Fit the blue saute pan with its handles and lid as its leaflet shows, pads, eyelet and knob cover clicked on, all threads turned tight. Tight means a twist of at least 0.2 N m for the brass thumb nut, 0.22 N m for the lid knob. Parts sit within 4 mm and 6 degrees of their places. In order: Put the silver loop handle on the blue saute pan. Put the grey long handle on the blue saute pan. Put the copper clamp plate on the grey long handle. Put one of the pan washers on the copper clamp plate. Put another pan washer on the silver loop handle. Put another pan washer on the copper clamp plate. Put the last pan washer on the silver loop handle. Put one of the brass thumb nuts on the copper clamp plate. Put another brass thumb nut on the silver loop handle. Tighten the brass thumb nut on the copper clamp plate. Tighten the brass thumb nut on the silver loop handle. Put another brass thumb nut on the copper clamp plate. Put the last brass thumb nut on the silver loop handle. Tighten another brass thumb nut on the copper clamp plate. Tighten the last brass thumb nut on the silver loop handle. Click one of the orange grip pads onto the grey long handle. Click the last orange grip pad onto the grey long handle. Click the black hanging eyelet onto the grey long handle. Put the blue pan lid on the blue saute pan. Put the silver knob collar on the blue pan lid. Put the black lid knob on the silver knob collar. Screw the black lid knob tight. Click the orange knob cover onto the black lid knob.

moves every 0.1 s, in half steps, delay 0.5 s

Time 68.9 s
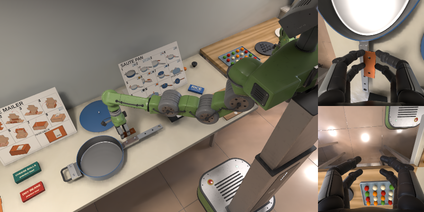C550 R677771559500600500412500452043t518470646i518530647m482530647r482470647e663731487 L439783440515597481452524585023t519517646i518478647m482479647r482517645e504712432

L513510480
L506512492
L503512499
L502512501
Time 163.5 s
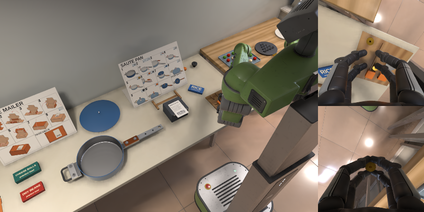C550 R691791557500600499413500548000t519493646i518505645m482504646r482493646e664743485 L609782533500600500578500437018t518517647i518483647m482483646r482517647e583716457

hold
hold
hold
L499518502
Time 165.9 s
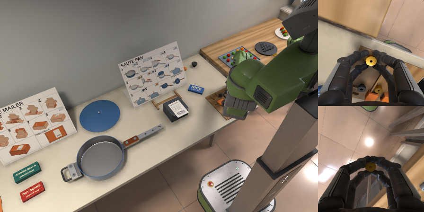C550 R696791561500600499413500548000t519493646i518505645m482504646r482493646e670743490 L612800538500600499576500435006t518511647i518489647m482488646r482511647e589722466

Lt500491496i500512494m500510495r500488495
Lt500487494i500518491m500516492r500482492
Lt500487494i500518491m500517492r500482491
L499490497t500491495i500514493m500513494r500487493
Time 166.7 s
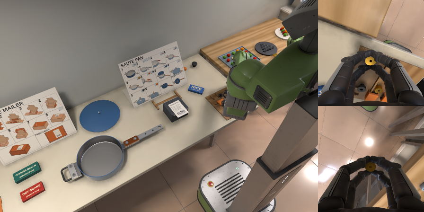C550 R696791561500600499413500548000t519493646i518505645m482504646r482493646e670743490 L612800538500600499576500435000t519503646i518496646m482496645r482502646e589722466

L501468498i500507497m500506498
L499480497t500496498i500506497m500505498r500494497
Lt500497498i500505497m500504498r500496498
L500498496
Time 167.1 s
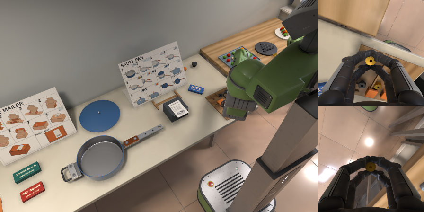C550 R696791561500600499413500548000t519493646i518505645m482504646r482493646e670743490 L612796538500600500576500435000t519503646i518497646m482496645r482502646e589721466

Lt499494497i500509496m500508496r500492496
Lt499491495i500513493m500512494r500488493
Lr500487493
R497482497500486500500 L497486497500488500500i500514493m500513494
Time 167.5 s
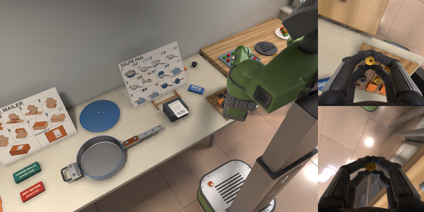C550 R696791561500600499413500548000t519493646i518505645m482504646r482493646e670743490 L612791538500600500576500435000t519503646i518497646m482496646r482502646e589719465

R493454495500462500500 L493464495500464500500t499489495i500515492m500514493r500485492
R484436493500442500500 L488448493502442501500t499488495
R471432492500430500500 L480446487502430501500
R459438489500426500500 L471454481500426500500t499492496i500511495m500511495r500490495
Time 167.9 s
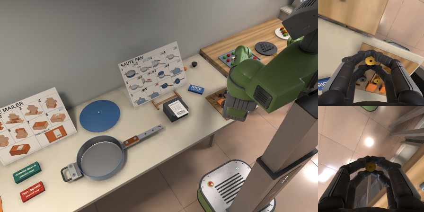C550 R696791561500600499413500548000t519493646i518505645m482504646r482493646e670743490 L612791538500600499576500435000t519503646i518497646m482496645r482502645e589719465

R451448487500424500500 L464462478500424500500t499494497i500509496m500508496r500492496
R441460485499424502500 L457470474500424500500t499495497
R430470485499424502500 L451476472498424499500t499493497i500510495m500509496r500491496
R423478482499424502500 L446482470497426501500t499492496i500512494m500510495r500489495
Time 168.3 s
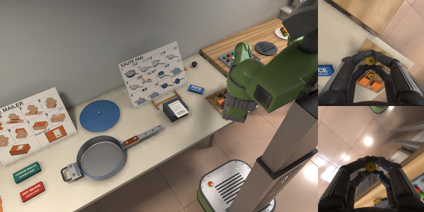C550 R694782560500600500402500520000t519493646i518505645m482504646r482493646e669739489 L611784538500600500592500461000t519503646i518497646m482496646r482502645e588718464

R417484481500424500500 L443488466499426502500t499488494i500515492m500514493r500484492
R411490479500426500500 L437492464499426502500
R405496478499426502500 L434496462500424500500
R403498477499424502500 L432498461500424500500i500516492
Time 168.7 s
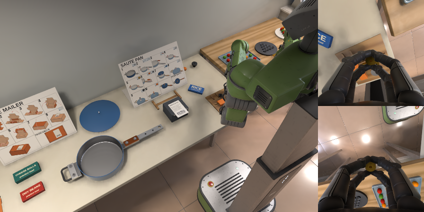C550 R683772558500600500406500466000t519493646i518505645m482504646r482493646e666733487 L603776533500600501599500515000t519503646i518497646m482496645r482502646e584720459

R403498477500424500500 L432500461497426501500t499495498i500508497m500507497r500494497
R403498477500426500500 L432500461497426501500t499496498
R403498477499426502500 L432500461499426502500t499489494i500516491m500515492r500485491
R405498478499426502500 L430500461500426500500
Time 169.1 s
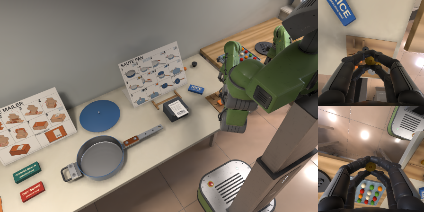C550 R665769554500600500438500421000t519493646i518505645m482504646r482493646e660729481 L590774527500600501577500564000t519502646i518496646m482495646r482501646e579723452

R405498478499426502500e480504500 L430500461500426500500e481506470
R404498475501426503500e478508501 L432500461497426501500t499493496i500511495m500510495r500490495e482502472
R405496472501424503500e478500501 L432500461497424501500t499492496i500513495m500512495r500489495e484506478
R407498468499424502500 L432498461499424502500t499488494i500516492m500515493r500485492e484512476
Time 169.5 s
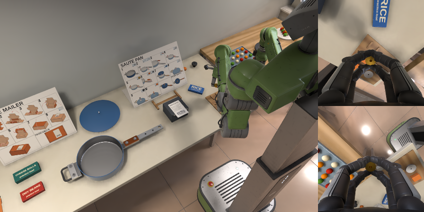C550 R644769550501600500489500401000t519493646i518505645m482504646r482493646e655728477 L576774519500600500532500595000t519503646i518497646m482496646r482502646e573727444

R409498464499426502500 L432498461500426500500e485512478
R409498462499426502500 L432500461498426499500t499495497i500508496m500507497r500493496e486514483
R413498460501424503500 L432500461497426501500e487512485
R414498458501426503500 L434500462499426502500t499494497i500510495m500508496r500492496e488504484
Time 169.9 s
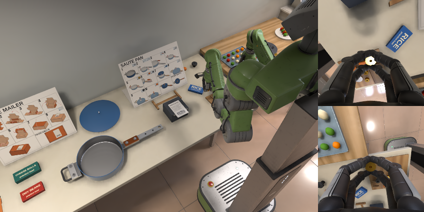C550 R624769546500600500542500409000t519493646i518505645m482504646r482493646e651728476 L561774511500600500478500597000t519503646i518497646m482496645r482502646e569730437

R415496454499426502500e471500501 L434498462499426502500t499488495i500516492m500515492r500484492e488496484
R417498450499426502500 L432498461500424500500
R418500449499426502500 L434500460500424500500e486502492
R417498446501424503500 L434498462499426502500e485500495
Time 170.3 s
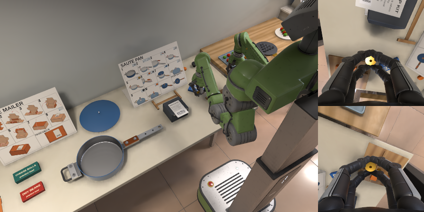C550 R604769539501600500584499445000t519493646i518505645m482504646r482493646e646726476 L547774504500600500430500571000t519503646i518497646m482496646r482502646e566732432

R419498445501424503500 L434498462499426502500t499499499i500502499m500502500r500499499e484500497
R420498443499426502500e481496498 L434500462499426502500t499488493i500516491m500515492r500484491e482496496
R420496443499426502500 L434498462500426500500e480498500
R420498443499424502500 L434498462500426500500t499496498i500506497m500505497r500495497e478502501
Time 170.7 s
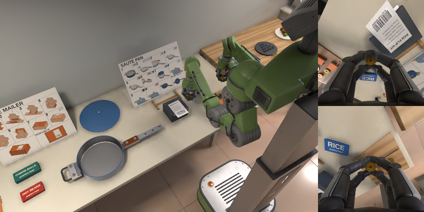C550 R586769529501600500600499497000t519493646i518505645m482504646r482493646e640725476 L532774496500600500403500523000t519503647i518497646m482496646r482502646e563733429

R419498445499424502500 L434498462499424502500t499494497i500510495m500509496r500492496e477502503
R421498446499426502500 L434498462499424502500t499488495i500517492m500515493r500484492e474498504
R421500446499426502500 L435498463499426502500i500516492e472500503
R426502446501426503500 L435498463499426502500t499495497i500508496m500507497r500493496e471500502
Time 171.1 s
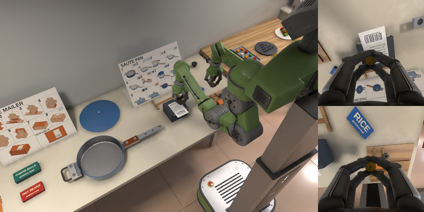C550 R569769518500600500586500550000t519493646i518505645m482504646r482493646e632722475 L518774488500600500405500470000t519503646i518497646m482496646r482502646e560733427

R427504448501424503500 L434496462499426502500t499488493i500517491m500515492r500484491e468496503
R437508455499432502500 L436498461500426500500m500516492e466496503
R455516467499442502500 L435498463500424500500
R475516482498462504500 L435496463499424502500
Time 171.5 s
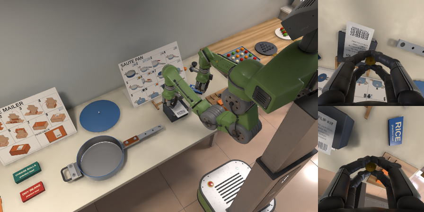C550 R551769506501600500547500588000t519493646i518505645m482504646r482493646e622719474 L503774481500600500435500424000t519503647i518497646m482496646r482502646e555733427

R492506494498482504500 L435496463499426502500t499496498i500507497m500507497r500495497
R503500499499496502500 L437496464501426503500
L437496464501426503500
L436498461499426502500t499487494i500516491m500515492r500483492
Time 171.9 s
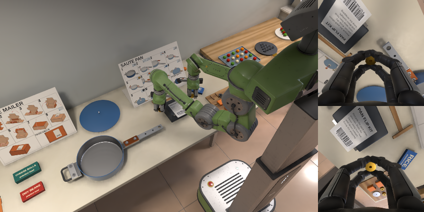C550 R536771496501600500497500600000t519493646i518505645m482504646r482493646e610715473 L489774473501600500484500401000t519503646i518497646m482496646r482501646e549733428

L436500461499424502500t499493497i500509495m500509496r500491496
L439502465499424502500t499495497i500508496m500507496r500493496
L442504468501426503500t499488494i500517491m500515492r500483491
L451508472501432503500t499494497i500509496m500508496r500492496
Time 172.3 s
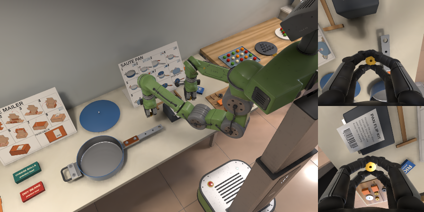C550 R534773494500600500484500599000t519493646i518505645m482504646r482493646e608715472 L475774465500600500538500408000t519504646i518497646m482496646r482502646e540734429

L468512479501442503500t499487495i500516492m500515493r500484492
L483512488499460502500t499487494m500516492
R503498499
L503498499t499501499i500499500m500499500r500502500
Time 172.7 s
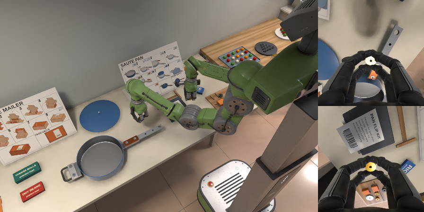C550 R534773494500600500484500599000t519493646i518505645m482504646r482493646e608715472 L461775458501600500581499441000t519503646i518497646m482496646r482502646e529734429

Lt499502500
Lt499500500i500502499m500501500r500500499
Lt499495498i500508497m500507497r500493497
Li500508496
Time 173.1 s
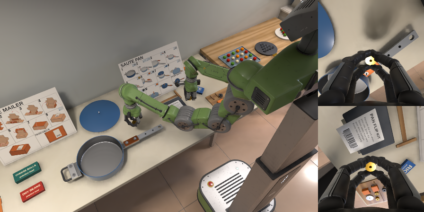C550 R534773494500600500484500599000t519493646i518505645m482504646r482493646e608715472 L454778454500600499597500474000t519502647i518496647m482496646r482502646e523736428

R504496500 L506496501t500497498i500505498m500504498r500495498
Li500504498r500497498
Li500505498m500505498r500495498
Lt499495498i500508497m500507497r500493497
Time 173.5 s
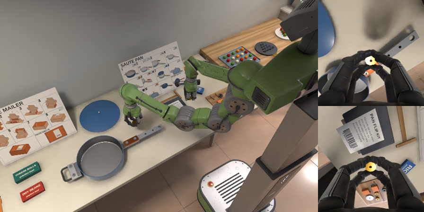C550 R534773495500600500484500599000t519493646i518505645m482504646r482493646e608715472 L454778454500600499597500474000t519504647i518496646m482496646r482503646e523736428

Lt499494497i500509495m500508496r500492496
Lt499495498i500507497m500507497r500493497
Lm500506497r500494497 B500503500
Li500507497m500507497r500493497 B499509500
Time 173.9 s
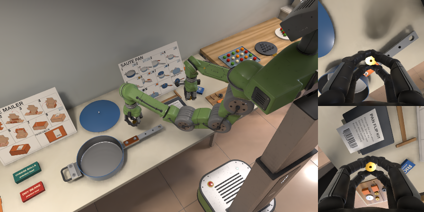C550 R534773495500600500484500599000t519493646i518505645m482504646r482493646e608715472 L454777455500600500597500474000t519503646i518497646m482496646r482502646e524736428

Lt499496498i500505497m500505498r500495498 B498516500
Lm500504498 B497523500
Li500505498 B496530500
Li500507497m500506497r500494497 B496536500
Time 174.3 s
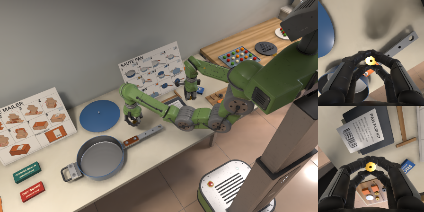C550 R534773495500600500484500599000t519493646i518505645m482504646r482493646e608715472 L454777455500600499597500474000t519503646i518497646m482496646r482502646e524736428

Lt499495498r500494497 B495541500
B495546500
L503498499t499495498 B494550500
Lt499496498i500506498m500505498r500495498 B494553500
